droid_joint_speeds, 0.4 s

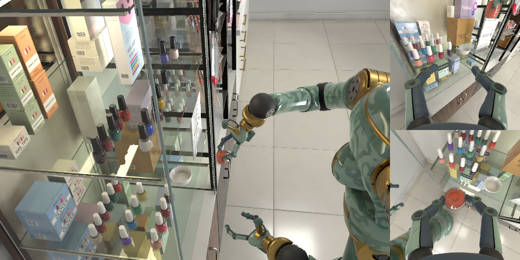R joints 13 55 -19 132 -131 69 -72, 367 -172 1184, 58 33 -74, 49 -87 0, 21, tips 0 -16 96, 0 16 96. L joints -16 15 -28 116 -143 15 -123, 316 -17 1104, 76 -63 -14, -64 -77 0, 46, tips 0 28 96, 0 -28 97. Torso joints 631. Camera 271 554 1855, 18 -76 -62, -98 -17 -7

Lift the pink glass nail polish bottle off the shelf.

[0.16, -0.52, -0.62, -0.27, -0.33, -0.12, -0.36, 0.93, 0.000, 0.000, 0.000, 0.000, 0.000, 0.000, 0.00, 0.00, 0.00, 0.00, 0.00, 0.00, 0.00, 0.45, 0.000, 0.000, 0.000, 0.000, 0.000, 0.000, 0.000]
